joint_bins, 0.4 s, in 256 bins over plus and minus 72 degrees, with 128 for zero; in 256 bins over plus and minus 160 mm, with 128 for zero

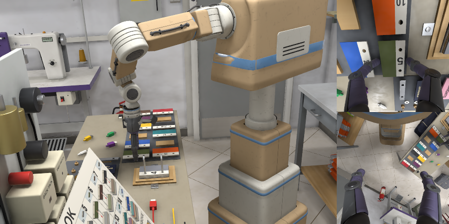R joints 150 -16 -129 51 62 106 -157, 283 30 527, 0 0 -100, 0 100 0, 126, tips 0 -74 146, 0 74 147. L joints 71 94 -112 117 -52 -16 71, 165 506 22, 0 0 -100, -82 58 0, 60, tips 0 39 146, 0 -38 146. Torso joints 611. Base. Camera -804 1058 623, 75 -55 -38, -61 -79 -6

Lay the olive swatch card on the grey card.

128 128 128 128 128 128 128 255 128 128 128 128 128 128 128 127 128 128 129 128 128 103 128 124 128 128 132 128 128 128 128 128
